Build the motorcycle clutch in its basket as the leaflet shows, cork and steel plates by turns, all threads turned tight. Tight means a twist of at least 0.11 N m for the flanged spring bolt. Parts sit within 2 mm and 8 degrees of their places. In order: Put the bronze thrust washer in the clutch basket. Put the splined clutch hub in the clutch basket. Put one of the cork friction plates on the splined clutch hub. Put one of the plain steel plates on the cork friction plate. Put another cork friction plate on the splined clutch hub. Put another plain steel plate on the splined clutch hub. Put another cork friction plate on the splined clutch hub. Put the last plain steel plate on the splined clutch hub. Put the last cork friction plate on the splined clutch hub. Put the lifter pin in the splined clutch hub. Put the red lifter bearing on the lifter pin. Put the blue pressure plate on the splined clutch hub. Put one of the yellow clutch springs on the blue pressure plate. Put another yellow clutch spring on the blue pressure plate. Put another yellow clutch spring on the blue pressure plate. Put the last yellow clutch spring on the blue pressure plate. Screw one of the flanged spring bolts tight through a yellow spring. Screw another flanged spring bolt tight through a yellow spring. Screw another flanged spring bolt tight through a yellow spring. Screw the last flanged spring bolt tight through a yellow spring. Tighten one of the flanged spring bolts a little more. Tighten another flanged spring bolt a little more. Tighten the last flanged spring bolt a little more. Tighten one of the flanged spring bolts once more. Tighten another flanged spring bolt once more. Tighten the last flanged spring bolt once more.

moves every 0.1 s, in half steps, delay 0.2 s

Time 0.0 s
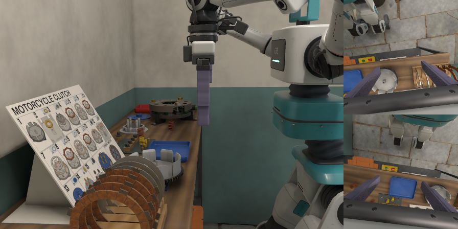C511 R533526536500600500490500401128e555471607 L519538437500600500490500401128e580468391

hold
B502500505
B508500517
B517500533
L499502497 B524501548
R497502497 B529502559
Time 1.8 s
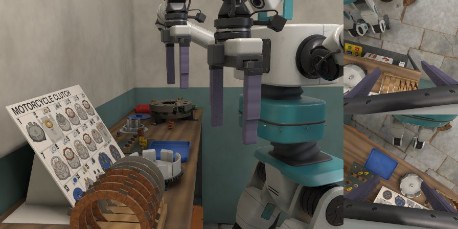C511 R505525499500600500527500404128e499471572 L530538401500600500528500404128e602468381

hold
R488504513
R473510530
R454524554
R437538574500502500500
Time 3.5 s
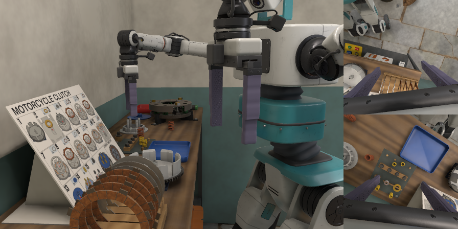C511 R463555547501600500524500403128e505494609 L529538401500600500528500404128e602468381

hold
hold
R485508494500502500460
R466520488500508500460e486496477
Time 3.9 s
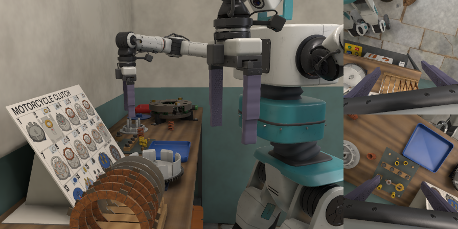C511 R461557549500600500524500403128e505495610 L529538401500600500528500404128e602468381

R441542480500522500460e476506460
R426558476500536500460
R433570479500540500460
R448570485499536502475
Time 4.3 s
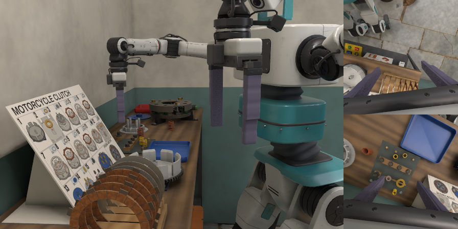C511 R451563546501600500512500401089e502495604 L529538401500600500528500404128e602468381

R469556492499524502500
R488538497499510502500
R498518499
R500504500
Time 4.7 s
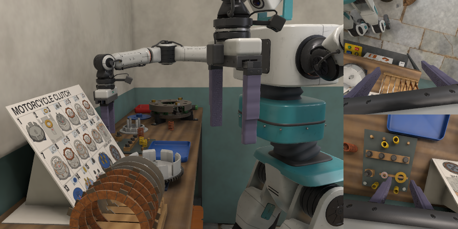C511 R442577543501600500490500401057e496502594 L529538401500600500528500404128e602468381

hold
hold
R500510500
R499522502
R501534503
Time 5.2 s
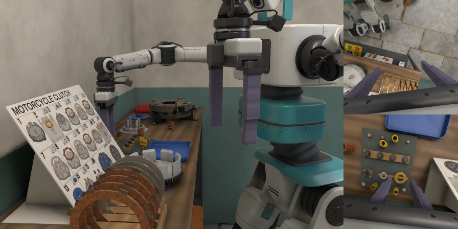C511 R441578543500600500489500401057e496503594 L529538401500600500528500404128e602468381

R502540501502500501500
R500532500
R500520500
R500508500
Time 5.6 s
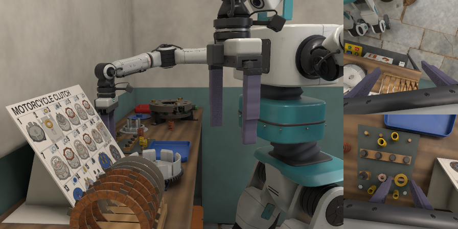C511 R442585544500600500489500401057e496506594 L529538401500600500528500404128e602468381

hold
R500500500500500500460
R500500500500500500460
R500500500500500500460
hold
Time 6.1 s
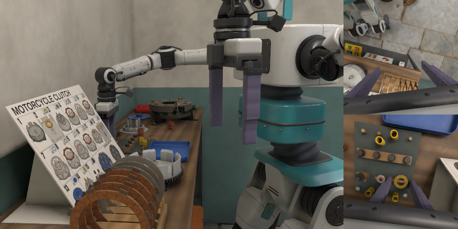C511 R441587544500600501489501401057e496507593 L529538401500600500528500404128e602468381

R500500500500500500460
R501500503500500500490
R500500500500500500490
R500500500500500500490
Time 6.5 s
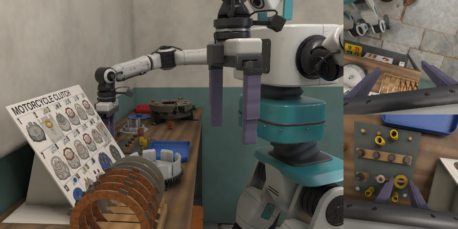C511 R441587544500600500489500401043e496507593 L529538401500600500528500404128e602468381

hold
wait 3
R501486498
R506468496
R525452480
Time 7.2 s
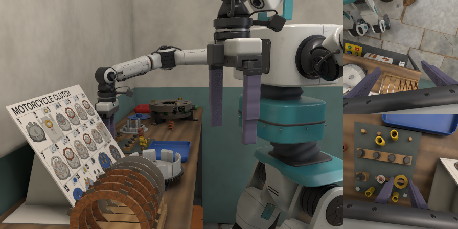C511 R442587544500600500489500401043e496507593 L529538401500600500528500404128e602468381

R548446461
R567458441
R578472426e495478485
R576478415499500497500
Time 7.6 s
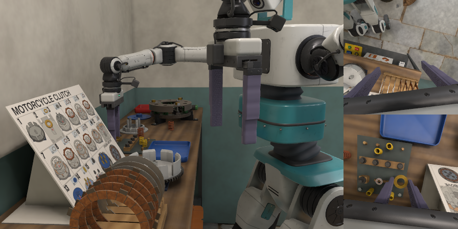C511 R449577537499600500489500401043e497503595 L529538401500600500528500404128e602468381

R568478409
R559478403
R555476399
R553476398
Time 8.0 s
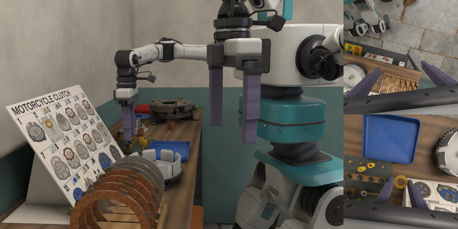C511 R465572518500600500489500401043e495499589 L529538401500600500528500404128e602468381

R549476397
R547476396e497482408
R546480398
R546492400498502499500
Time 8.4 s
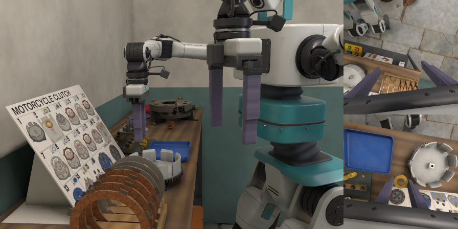C511 R477566495500600500489501401043e492497571 L529538401500600500528500404128e602468381

R540504408
R529524434
R516540461
R506538485
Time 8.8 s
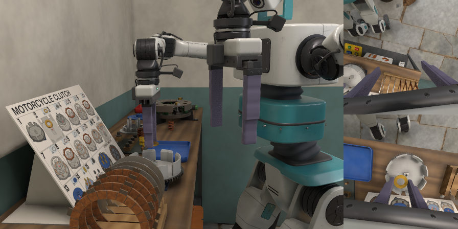C511 R486566474501600500488501401043e493495550 L529538401500600500528500404128e602468381

R501528498
R500514500
R500504500
hold
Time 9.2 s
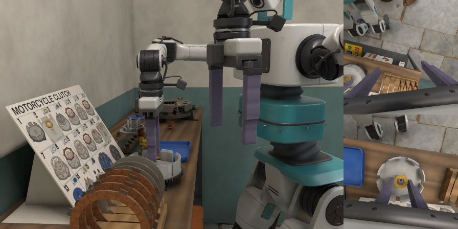C511 R487573471501600500488500401043e494499545 L529538401500600500528500404128e602468381

hold
R499510502501500498500
R497520501
R498522499
R500518500
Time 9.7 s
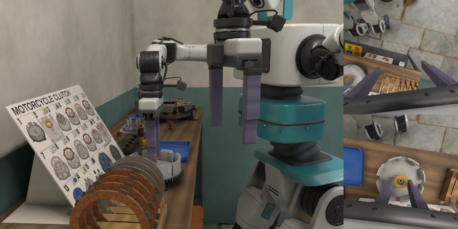C511 R487574471501600500488500401043e494500545 L529538401500600500528500404128e602468381

R500510500
hold
R500500500
hold
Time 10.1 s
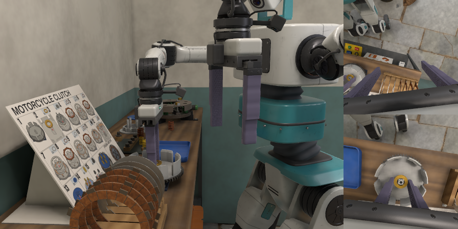C511 R487578471502600500488500401043e494502545 L529538401500600500528500404128e602468381

R500502500
R500508500
R500516500
R500518500
R500514500500498500510
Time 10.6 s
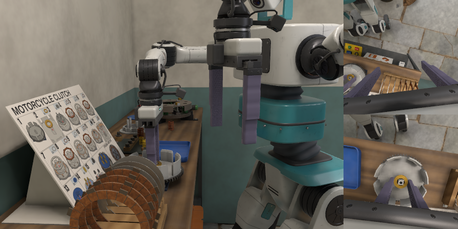C511 R487579471502600500488500401043e494502545 L529538401500600500528500404128e602468381

R500508500500498500509
R500502500500500500500
hold
hold
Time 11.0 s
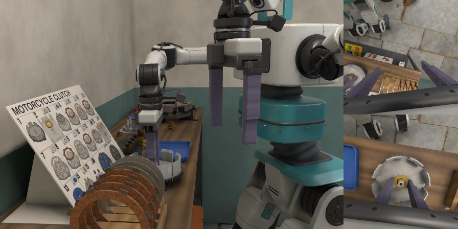C511 R487582471502600500489500401043e494504545 L529538401500600500528500404128e602468381

hold
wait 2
R500484500
R499466502
R498450504
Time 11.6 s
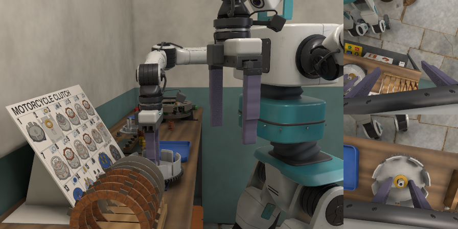C511 R487582471502600500489500401052e494504545 L529538401500600500528500404128e602468381

R497442514500504500536
R490448546500510500500
R481462577500516500500
R476474600500520500500
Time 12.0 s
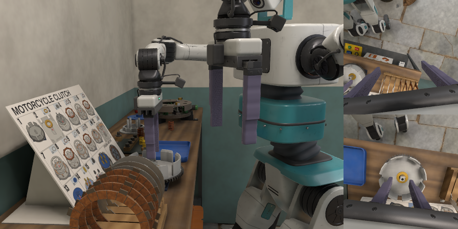C511 R487570473501600500487500401052e494499547 L529538401500600500528500404128e602468381

R475482613503522499500e497482607
R474486615503522499500
R474490617502518501500
R474494617500516500500
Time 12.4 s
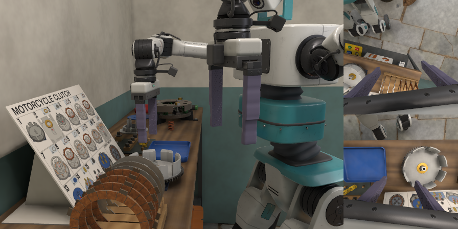C511 R482565493501600500473500404088e492494568 L529538401500600500528500404128e602468381

R474496617501516498500
R474496617503514499500
R474496617503514499500e540498588
R474498617503516499500
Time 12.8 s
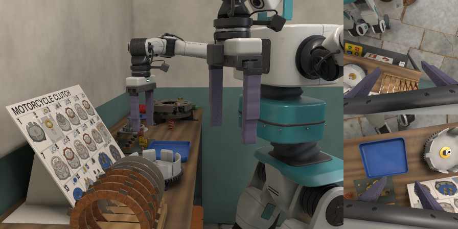C511 R475563523501600499459500409088e496494592 L529538401500600500528500404128e602468381

R474498617502518501500
R474500617502518501500
R474498617502516501500
R474500617502514501500
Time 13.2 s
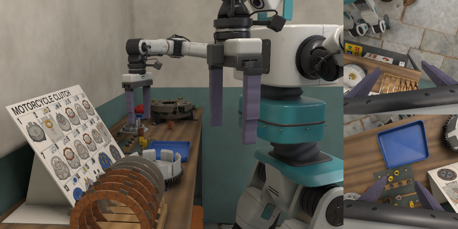C511 R470563549501600500448500415088e506496611 L529538401500600500528500404128e602469381

R474500617502514501500
R474502617503514499500e546502541
R474504617501516498500
R474506615502518501500
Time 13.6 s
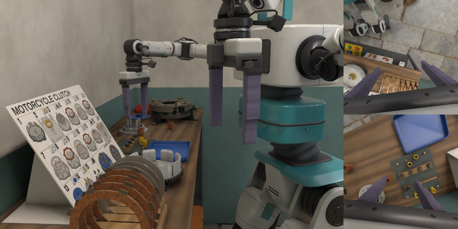C511 R464563575500600500439500421088e518499624 L529538401500600500528500404128e602469381

R474508615502518501500
R474512615502520501500
R475518609502522501500
R480526591501520503500
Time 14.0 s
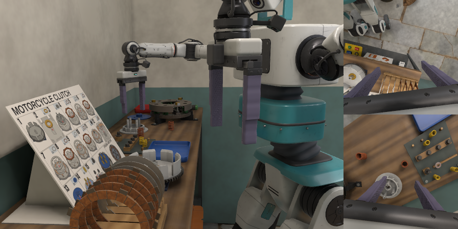C511 R458564601501600500428500430088e526500631 L529538401500600500528500404128e602468381

R484532565501514503500
R490530535502508501500
R496526509
R500516500
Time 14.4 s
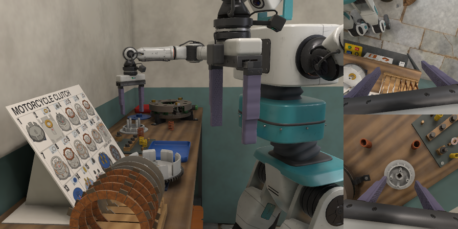C511 R454570619500600499420500440088e528502632 L529538401500600500528500404128e602468381

hold
hold
hold
R503510499500498500500
R507520499
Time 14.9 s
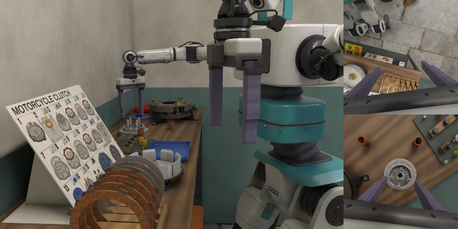C511 R454573620500600500420500441088e528503632 L529538401500600500528500404128e602468381

R504532500
R502538501
R500532500
R500522500
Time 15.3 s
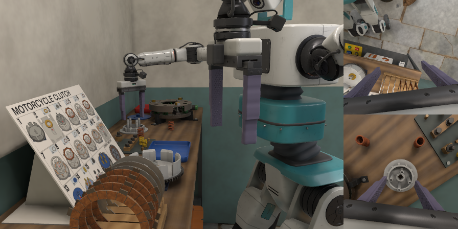C511 R455577620500600500420500440088e528504632 L529538401500600500528500404128e602468381

hold
R500502500
R500500500500500500460
R500500500500500500460
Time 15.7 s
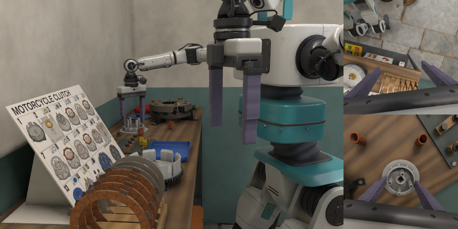C511 R455582620500600500420500440088e528504632 L529538401500600500528500404128e602468381

R500500500500500500460
R500500500500500500460
R500500500500500500490
R500500500500500500490
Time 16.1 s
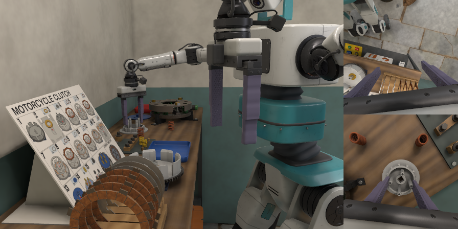C511 R455582620500600500420500440070e528505632 L529538401500600500528500404128e602468381

R500500500500500500490
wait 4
R500482500
R500462500
R499436497
R501420492
R507428468e501482498
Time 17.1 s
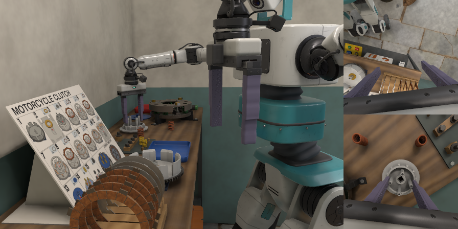C511 R455579620500600500420501440070e529504632 L529538401500600500528500404128e602468381

R513446436e499482497
R519460406500498500500
R525470387
R528476380
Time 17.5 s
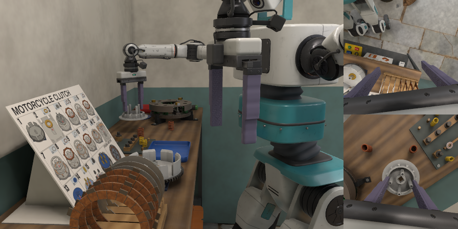C511 R457564612500600500420500440070e529501632 L529538401500600500528500404128e602468381

R528480380
R526484379
R527486377e455482462
R527486377e455476458
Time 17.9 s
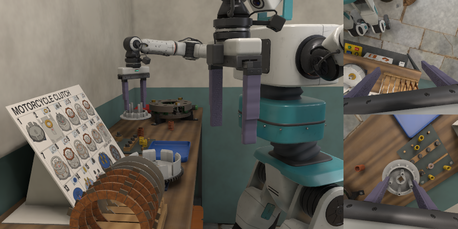C511 R462559586500600501420500439070e524499629 L529538401500600500528500404128e602468381

R527488377
R529490378500498500500
R526490379
R526490379
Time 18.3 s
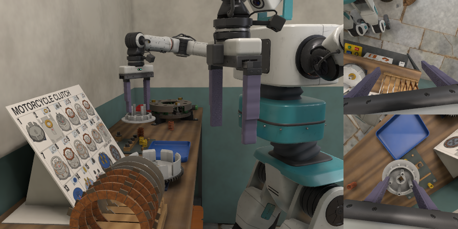C511 R467556563500600501420501440070e513494619 L529538401500600500528500404128e602468381

R529490378
R528490380e459482412
R526492379497498501500e465480406
R526494379e471482397
